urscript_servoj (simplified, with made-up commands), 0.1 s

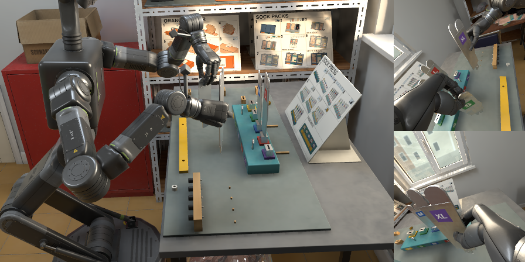R joints 32 68 -12 123 67 -54 84, 495 -253 251, 30 77 -56, 92 -39 -3, 0, tips 15 37 124, 24 51 125, 6 52 124, -9 42 57, -20 38 54. L joints 74 14 -38 99 68 -98 15, 470 -13 261, -9 -10 -99, -59 81 -2, 0, tips 15 -40 124, 23 -54 125, 6 -53 126, -9 -41 60, -20 -39 54. Torso joints 255. Base. Camera 332 -1367 807, 7 87 -48, 99 -10 -4
right: servoj([0.5563, 1.1831, -0.2067, 2.1453, 1.1774, -0.9490, 1.4614])
right: rq_move(255)
right: set_thumb([0.015, 0.037, 0.124])
right: set_index([0.024, 0.051, 0.125])
right: set_middle([0.006, 0.052, 0.124])
right: set_ring([-0.009, 0.042, 0.057])
right: set_little([-0.020, 0.038, 0.054])
left: servoj([1.2874, 0.2397, -0.6669, 1.7294, 1.1879, -1.7072, 0.2561])
left: rq_move(255)
left: set_thumb([0.015, -0.040, 0.124])
left: set_index([0.023, -0.054, 0.125])
left: set_middle([0.006, -0.053, 0.126])
left: set_ring([-0.009, -0.041, 0.060])
left: set_little([-0.020, -0.039, 0.054])
set_torso([0.255])
set_base([0.000, 0.000, 0.0000])

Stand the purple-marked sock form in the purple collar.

right: servoj([0.7582, 1.0445, -0.3315, 1.9539, 1.2510, -1.0103, 1.2661])
right: set_thumb([0.017, 0.051, 0.119])
right: set_index([0.022, 0.044, 0.122])
right: set_middle([0.005, 0.047, 0.122])
right: set_ring([-0.010, 0.042, 0.057])
left: servoj([1.2877, 0.2397, -0.6667, 1.7267, 1.1884, -1.7068, 0.2545])
left: set_thumb([0.017, -0.056, 0.118])
left: set_index([0.022, -0.047, 0.122])
left: set_middle([0.006, -0.046, 0.122])
left: set_ring([-0.010, -0.041, 0.061])
left: set_little([-0.020, -0.039, 0.055])
set_base([0.000, 0.000, -0.0005])
